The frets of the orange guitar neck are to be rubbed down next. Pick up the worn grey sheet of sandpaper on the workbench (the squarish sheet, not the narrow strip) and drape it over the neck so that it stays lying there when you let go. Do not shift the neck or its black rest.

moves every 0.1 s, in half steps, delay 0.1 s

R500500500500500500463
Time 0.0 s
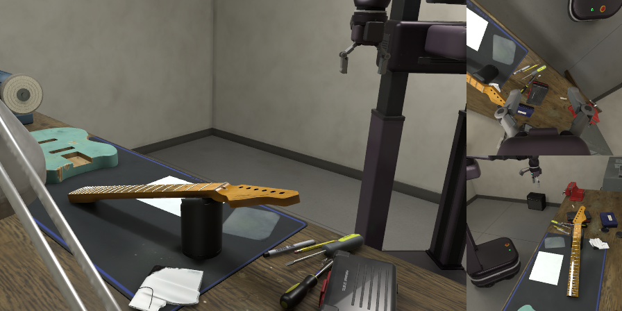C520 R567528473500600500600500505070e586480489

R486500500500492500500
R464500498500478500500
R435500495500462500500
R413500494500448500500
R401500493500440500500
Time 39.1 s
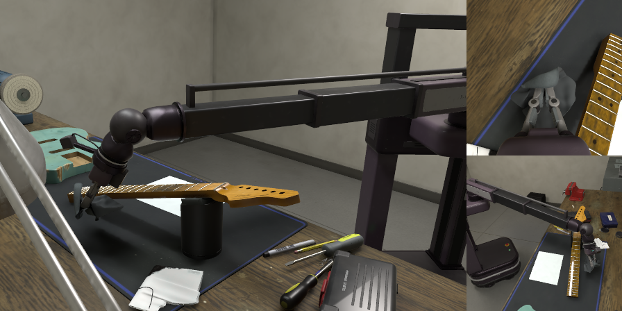C520 R424595449449586502504500600002e470553460

R500448500e500456500
R500448500e500456500
R500444500e502456500
R500444500e502456500
R500446500e500456500
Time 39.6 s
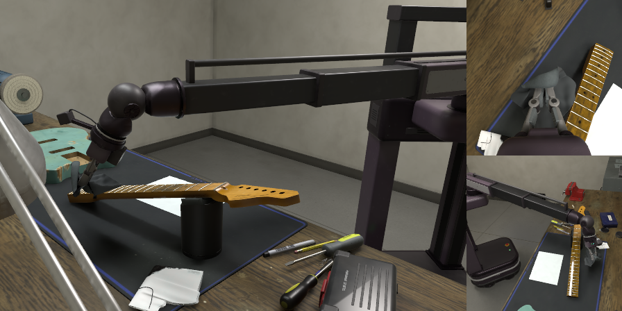C520 R424582449449586502504500600002e470540460

R500450500e498456500
R500458500e494456501
R500470500e494468501
Re498486500
hold
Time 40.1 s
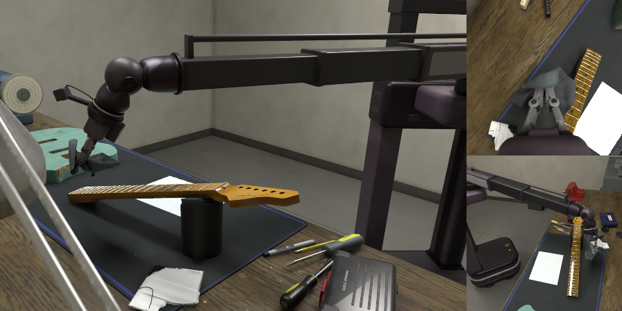C520 R424571449451587502504500600002e469529460

hold
hold
R525504503497510492500
R553510508492520485500
R582514511492532479500
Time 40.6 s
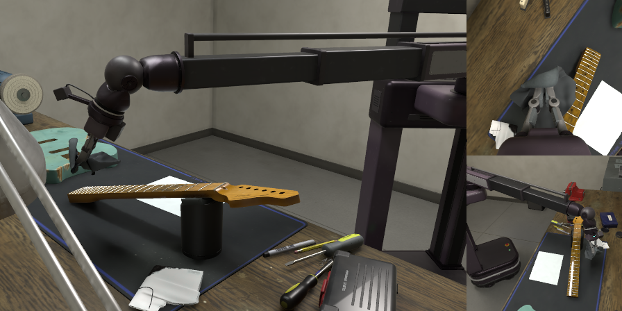C520 R425571449453588503507500600002e470528460

R598518515491542475500
R606516516491544475500
R604514517493544475500
R588508514496538478500
R566506511498530484500
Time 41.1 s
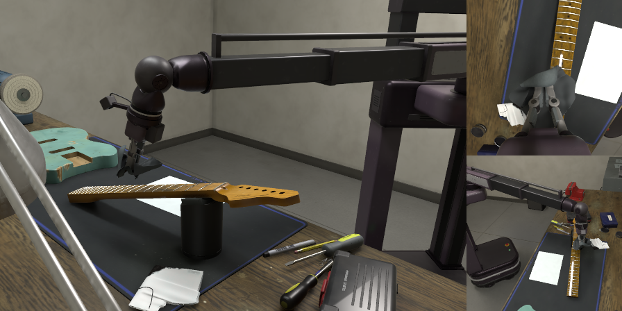C520 R450575454474596509541503591002e484528462

R535502506499516490500
R510500501500506496500
hold
hold
hold
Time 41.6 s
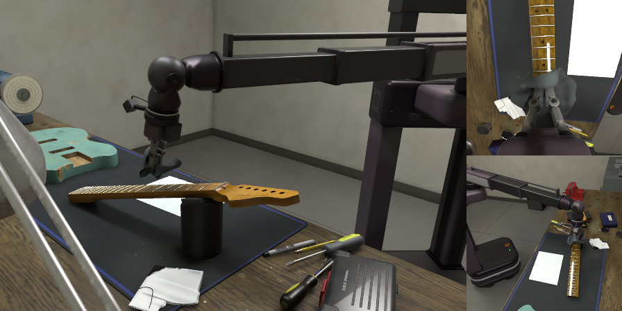C520 R459576455483598511554500584002e489528463

hold
R500502500
hold
R500504500
R500504500
R500506500
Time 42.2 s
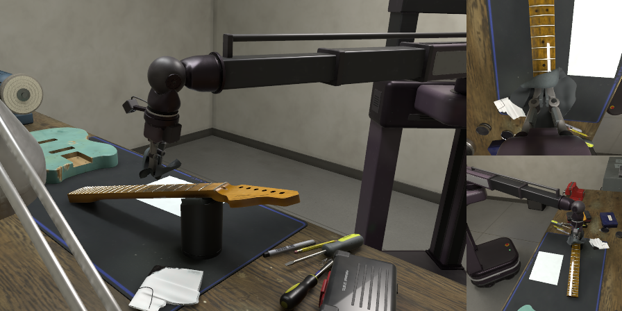C520 R459577455483598511554500584002e489529463

R500506500
R500508500
R500508500
R500508500
R500508500
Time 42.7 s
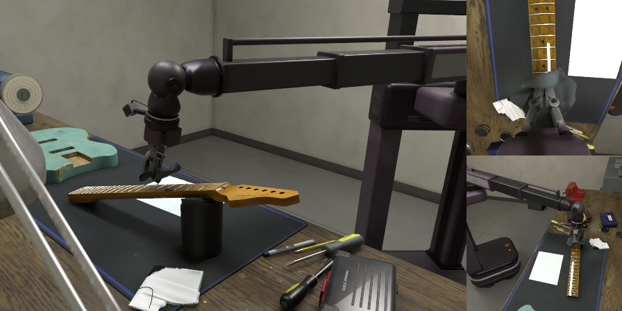C520 R459579455483598511554500584002e489531463

R500510500
R500510500
R500510500
R500510500
R500510500
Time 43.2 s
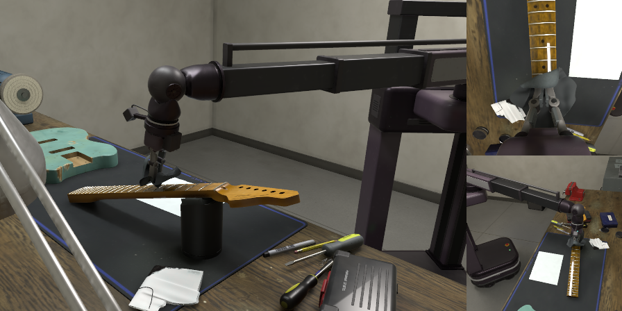C520 R459581455483598511554500584002e489533463

R500508500
R500508500
R500506500
R500506500
R500504500
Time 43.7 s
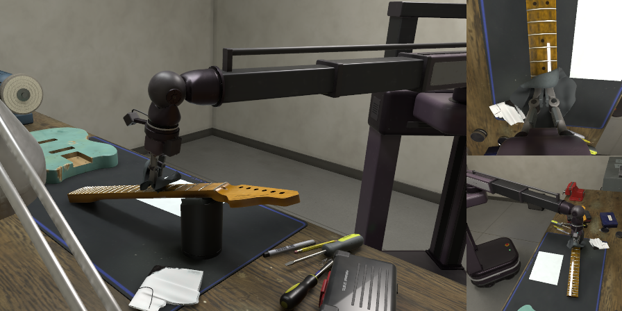C520 R459583455483598511554500584002e489536463

R500504500
hold
hold
hold
R502500500500500500510
hold
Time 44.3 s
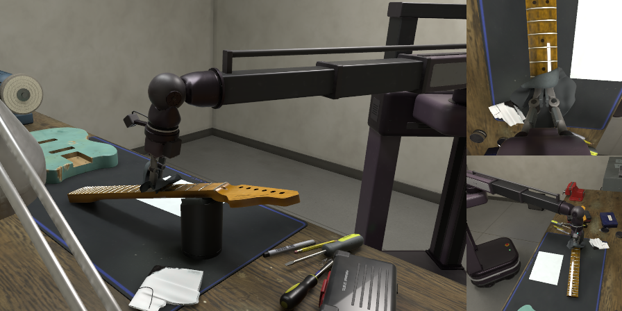C520 R459584455483598511554500584002e489536463

R500500498
hold
hold
hold
hold
R500500500500500500508
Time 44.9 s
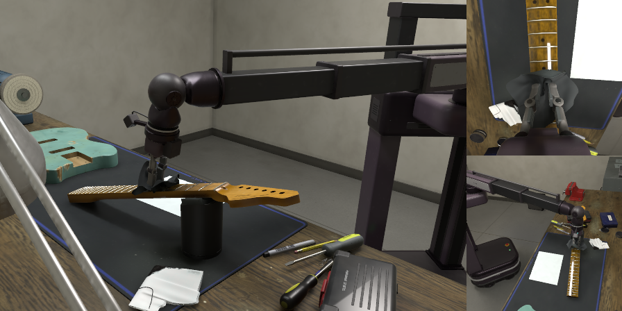C520 R459584455483598511554500584012e489536463

hold
hold
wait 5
R500498500
R500496500
R500494500
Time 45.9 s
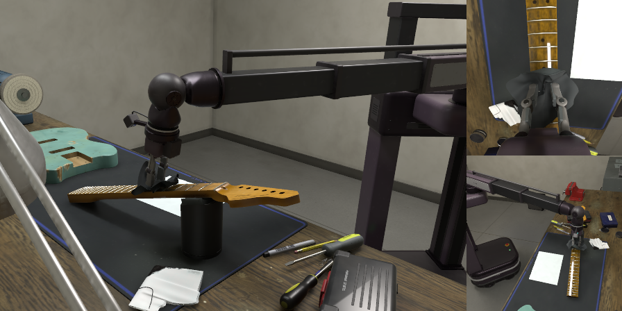C520 R459584455483598511554500584020e489536463

R500492500
R500490500
R500490500
R500490500
R500490500
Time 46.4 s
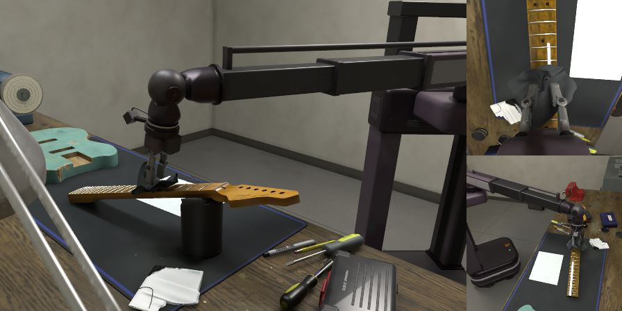C520 R459582455483598511554500584020e489534463

R500490500
R500492500
R500492500
R500494500
R500494500
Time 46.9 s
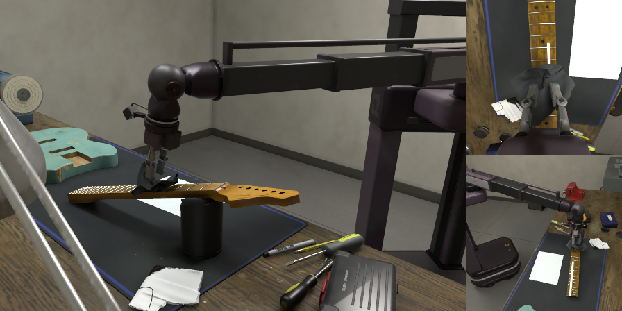C520 R459580455483598511554500584020e489532463

R500496500
hold
hold
hold
R502496500
R502486500e502486500
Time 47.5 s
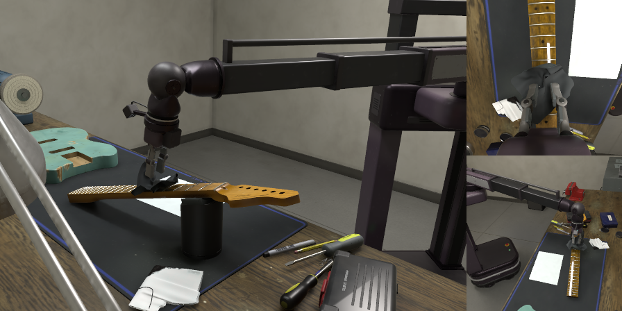C520 R459579455483598511554500584020e489531463

R500470500e500470498
R500454500e500460498
R500444500e502454498
R500440500e504454498
R500444500e502456498
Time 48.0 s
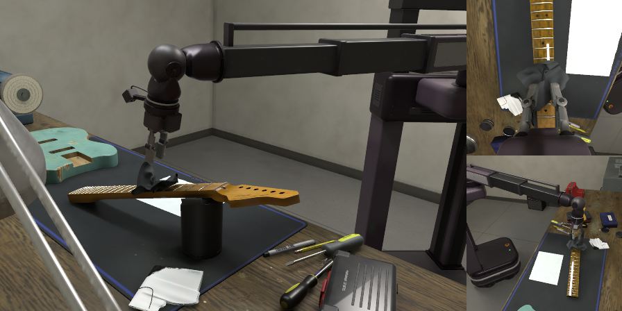C520 R459570455483598511554500584020e489523463

R500442498e500456498
R500444500e500456498
R500452500e498456500
R500466500e498466502
hold
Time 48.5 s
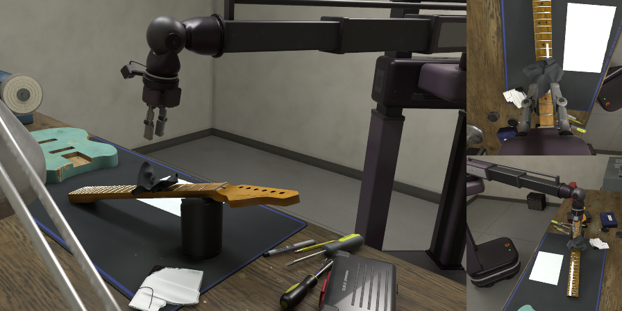C520 R459557455483598511554500584020e489511463

hold
hold
hold
hold
hold
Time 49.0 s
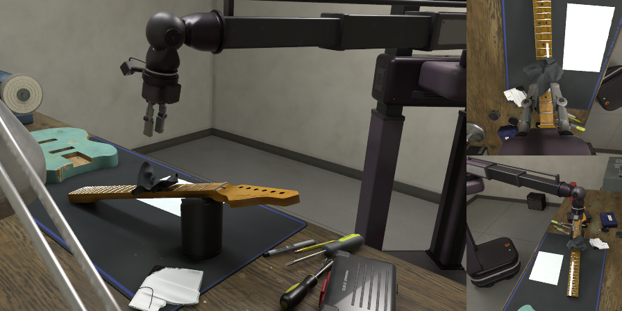C520 R459557455483598511554500584020e489509463

hold
hold
hold
hold
hold
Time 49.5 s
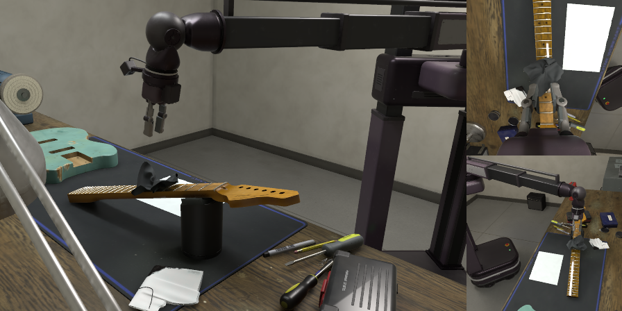C520 R459557455483598511554500584020e489509463

done
